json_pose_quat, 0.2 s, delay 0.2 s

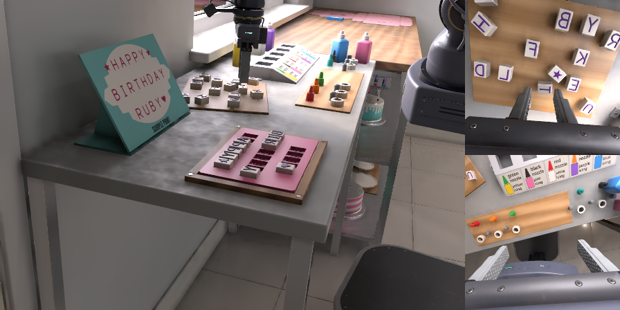R 365 -96 269, 0 0 -100, 0 -100 0, 110. L 514 226 50, 0 0 -100, 51 -86 0, 35. Camera 16 1236 322, 42 -82 -39, -88 -48 6
{"right": {"position": [0.365, -0.096, 0.269], "rotation": [0.000, 1.000, 0.000, -0.001], "gripper": 0.110}, "left": {"position": [0.514, 0.226, 0.050], "rotation": [0.000, -0.964, -0.266, -0.001], "gripper": 0.035}}

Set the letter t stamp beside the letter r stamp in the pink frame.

{"left": {"position": [0.517, 0.221, 0.045], "rotation": [0.001, -0.961, -0.278, 0.000]}}
